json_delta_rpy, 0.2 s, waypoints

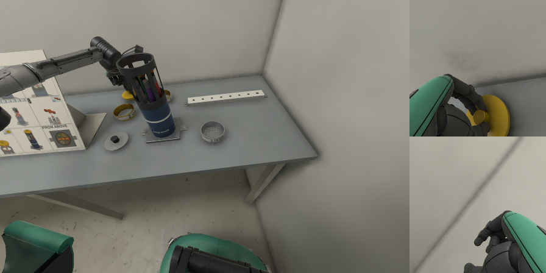R 482 -95 685, 58 0 -82, 82 -1 58, 17, tips 15 24 124, 15 70 126, 6 43 74, -10 40 66, -22 39 60. L 667 503 37, 0 1 -100, -67 -74 -1, 15, tips 15 -32 124, 24 -61 125, 5 -63 125, -10 -41 58, -22 -40 52. Base. Head 13 38. Camera 187 20 388, 60 18 -78, 22 -97 -5

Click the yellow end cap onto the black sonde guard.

{"right": {"position": {"x": -1.4, "y": -0.6, "z": 1.2}, "grip": 0.19, "thumb": {"thumb_x": -0.1, "thumb_y": 0.1, "thumb_z": 0.0}, "index": {"index_x": 0.0, "index_y": 0.2, "index_z": 0.0}, "middle": {"middle_x": -0.1, "middle_y": 0.1, "middle_z": 0.2}, "ring": {"ring_x": -0.1, "ring_y": 1.0, "ring_z": -0.1}, "little": {"little_x": 0.2, "little_y": 0.0, "little_z": 0.0}}, "left": {"position": {"x": -30.2, "y": -40.2, "z": 129.1}, "rotation": {"roll": 0.0, "pitch": 0.2, "yaw": -7.4}, "grip": 0.01, "thumb": {"thumb_x": 2.2, "thumb_y": -18.5, "thumb_z": -6.3}, "index": {"index_x": -1.7, "index_y": 9.7, "index_z": -3.1}, "middle": {"middle_x": -0.1, "middle_y": 8.6, "middle_z": -3.3}, "ring": {"ring_x": 0.0, "ring_y": -0.6, "ring_z": -1.3}, "little": {"little_x": 0.1, "little_y": -0.7, "little_z": -1.3}}, "base": {"forward": -0.1, "left": -0.1, "turn_left": 0.0}}
